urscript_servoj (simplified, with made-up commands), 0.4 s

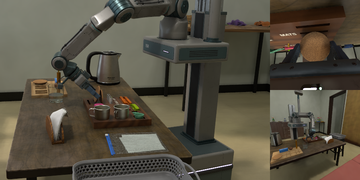R joints -26 88 -41 72 49 88 -18, 488 47 72, -70 12 -70, -16 -99 0, 79. Torso joints 438. Base. Camera 985 1555 512, -41 -88 -26, -91 41 4
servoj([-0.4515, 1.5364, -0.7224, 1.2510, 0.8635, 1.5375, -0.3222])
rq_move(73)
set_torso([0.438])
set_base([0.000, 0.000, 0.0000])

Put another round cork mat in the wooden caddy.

servoj([-0.3724, 1.6247, -0.6971, 1.0499, 0.8181, 1.7064, -0.2493])
rq_move(87)
set_base([0.000, 0.000, -0.0002])
